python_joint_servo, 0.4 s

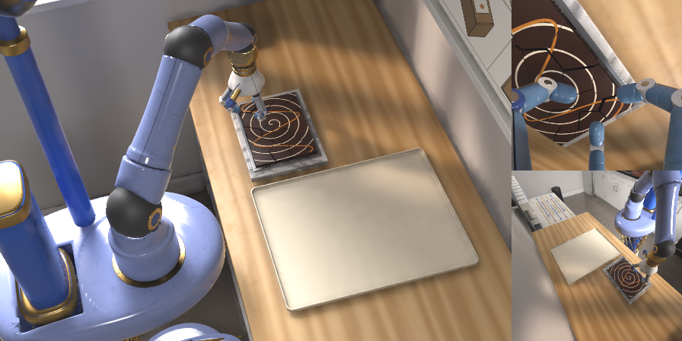R joints -44 45 9 88 -8 46 -53, 401 406 904, 1 2 -100, -33 94 1, 48, tips 0 -32 133, 28 16 133, -27 16 132. Torso joints 577. Base. Camera 118 -1040 2428, 12 63 -77, 96 -28 -8
arm.servo_j([-0.764, 0.790, 0.156, 1.538, -0.148, 0.806, -0.930])
arm.gripper.move(0.048)
arm.move_thumb(0.000, -0.032, 0.133)
arm.move_index(0.028, 0.016, 0.133)
arm.move_middle(-0.027, 0.016, 0.132)
torso.move(0.577)
base.move(0.000, 0.000, 0.000)

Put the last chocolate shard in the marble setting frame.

arm.servo_j([-0.836, 0.714, -0.019, 1.507, 0.016, 0.918, -0.382])
